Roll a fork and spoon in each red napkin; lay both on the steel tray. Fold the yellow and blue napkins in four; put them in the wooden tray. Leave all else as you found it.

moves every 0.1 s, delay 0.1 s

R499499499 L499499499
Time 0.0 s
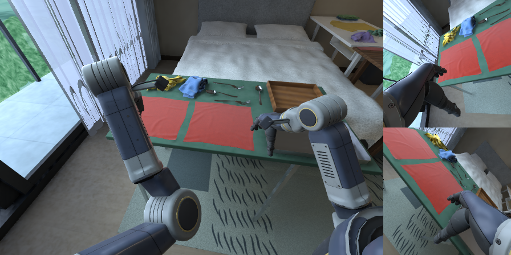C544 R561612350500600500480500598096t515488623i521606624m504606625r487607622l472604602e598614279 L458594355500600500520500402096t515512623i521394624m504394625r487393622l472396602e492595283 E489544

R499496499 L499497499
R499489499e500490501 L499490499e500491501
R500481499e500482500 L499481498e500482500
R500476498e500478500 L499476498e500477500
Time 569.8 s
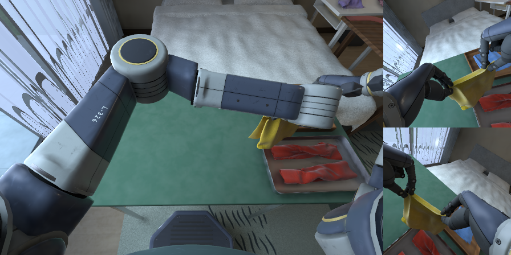C555 R596605343474596494460495592000t515536624i524549625m506554625r489543556l478542551e608608272 L565605333525596511523505403000t516462625i524448626m506448626r490457556l478458551e482554319 E500557

R506500502 L506501501
L502502501
R500501502
hold
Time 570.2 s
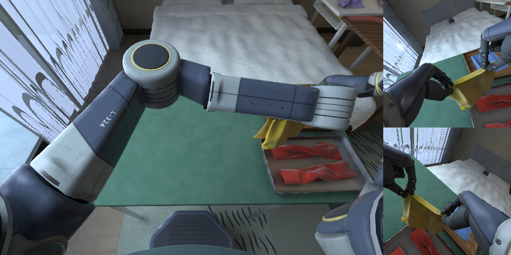C555 R599605343474597494460495591000t515536624i524549625m506554625r489543556l478542551e608607272 L568605332524596511524505403000t516462625i524448626m506448626r490457556l478458551e484554318 E500557

hold
hold
R499500502
R499500503 L499502501
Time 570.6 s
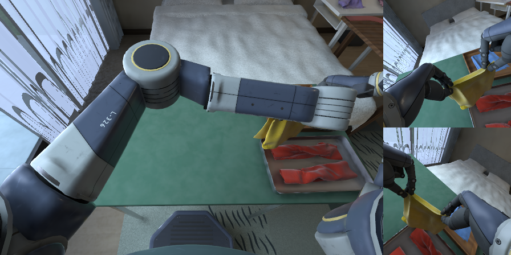C555 R599605343474597494460495591000t515536624i524549625m506554625r489543556l478542551e608607272 L568605332524596511524505403000t516462625i524448626m506447626r490457556l478458551e484554318 E500557

hold
hold
R499501502 L500501501
hold
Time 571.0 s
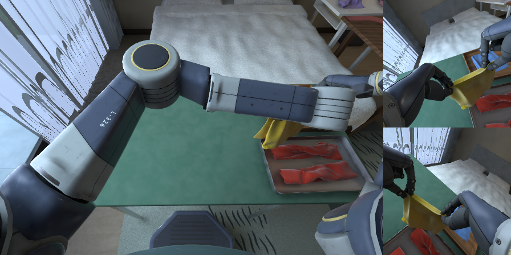C555 R599605343475597494460495591000t515536624i524549625m506554625r489543556l478542551e608607272 L568605332524596511524505403000t516462625i524448626m506447626r490457556l478458551e484555318 E500557

hold
B502499498
B510497490
B522493477
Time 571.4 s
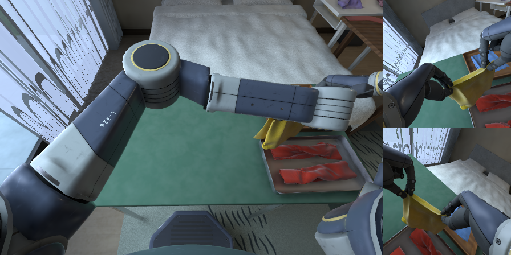C555 R599604344475597495460495591000t515536624i524549625m506554625r489543556l478542551e609607274 L568604333525596511524505403000t516462625i524448626m506448626r490457556l478458551e484555319 E500557

B534488464
B544484454
B550482448
B552481445
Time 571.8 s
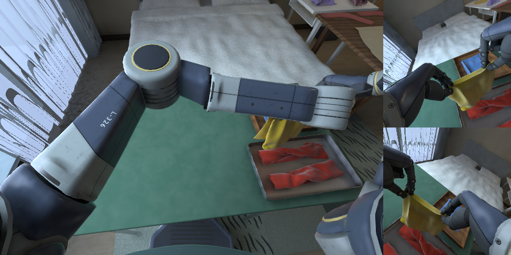C555 R599605344475597494460495591000t515536624i524549625m506554625r489543556l478542551e609607273 L568605333524596511524505403000t516462625i524448626m506448626r490457556l478458551e484555318 E500557

B550481446
B549483447
B540487458
B528491471
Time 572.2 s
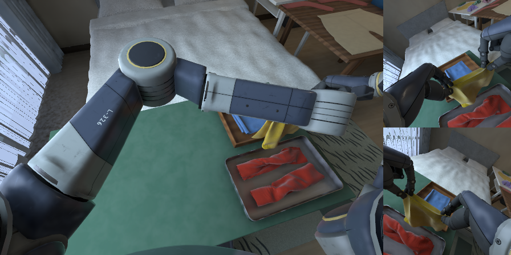C557 R595606338474596493460495591000t515536624i524549625m506554625r489543556l478542551e603608263 L564606327524596510524504403000t516462625i524448626m506448626r490457556l478458551e478554311 E500557

B516496486
hold
hold
hold
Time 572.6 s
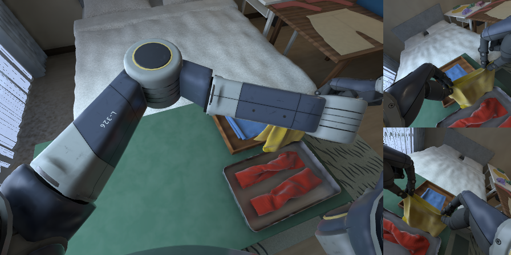C557 R599605335474596494460495591000t515536624i524549625m506554625r489543556l478542551e608609260 L568605324524596511524505403000t516462625i524448626m506448626r490457556l478458551e486554308 E500557

hold
hold
hold
hold
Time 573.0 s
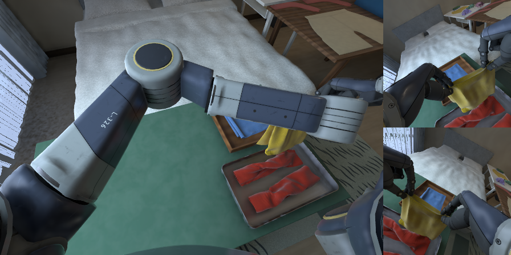C557 R599605336474596494460495591000t515536624i524549625m506554625r489543556l478542551e608609262 L568605325524596511524505403000t516463625i524448626m506448626r490457556l478458551e485554309 E500557

hold
hold
hold
hold
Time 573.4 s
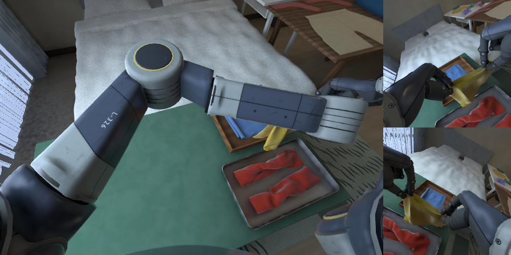C557 R599605336474596494460495591000t515536624i524549625m506554625r489543556l478542551e608609262 L568605325524596511524505403000t516463625i524448626m506448626r490457556l478458551e485554309 E500557

hold
hold
hold
hold
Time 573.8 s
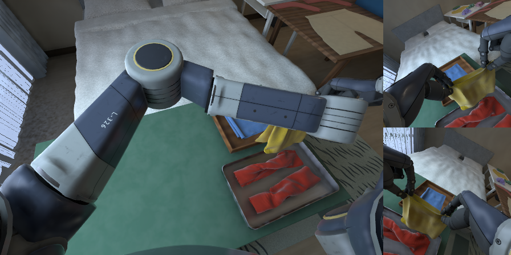C557 R599605336474596494460495591000t515536624i524549625m506554625r489543556l478542551e608609262 L568605325524596511524505403000t516462625i524448626m506448626r490457556l478458551e485554309 E500557

hold
hold
hold
hold
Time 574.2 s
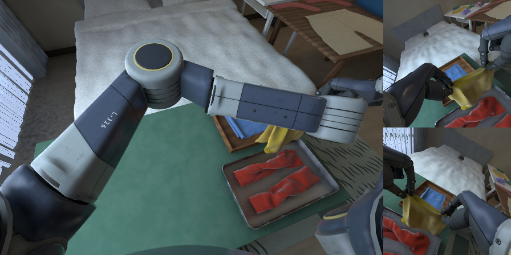C557 R599605336474596494460495591000t515536624i524549625m506554625r489543556l478542551e608609262 L568605325524596511524505403000t516462625i524448626m506448626r490457556l478458551e485554309 E500557

hold
hold
hold
hold
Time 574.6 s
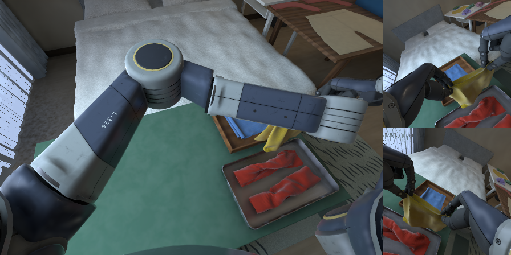C557 R599605336474596494460495591000t515536624i524549625m506554625r489543556l478542551e608609262 L568605325524596511524505403000t516462625i524448626m506448626r490457556l478458551e485554309 E500557

hold
hold
hold
hold
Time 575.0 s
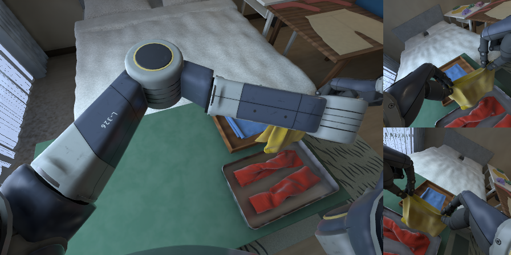C557 R599605336474596494460495591000t515536624i524549625m506554625r489543556l478542551e608609262 L568605325524596511524505403000t516462625i524448626m506448626r490457556l478458551e485554309 E500557

hold
hold
hold
hold
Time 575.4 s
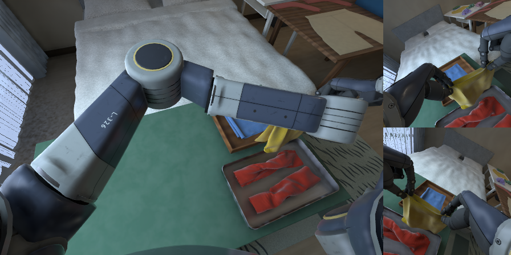C557 R599605336474596494460495591000t515536624i524549625m506554625r489543556l478542551e608609262 L568605325524596511524505403000t516463625i524448626m506448626r490457556l478458551e485554309 E500557

hold
hold
hold
hold
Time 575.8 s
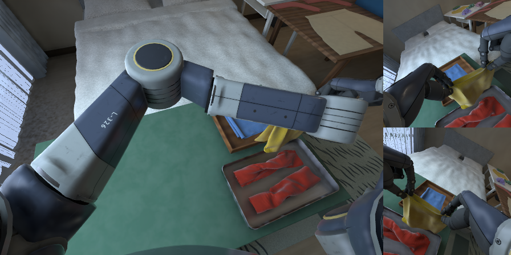C557 R599605336474596494460495591000t515536624i524549625m506554625r489543556l478542551e608609262 L568605325524596511524505403000t516463625i524448626m506448626r490457556l478458551e485554309 E500557

hold
hold
hold
hold
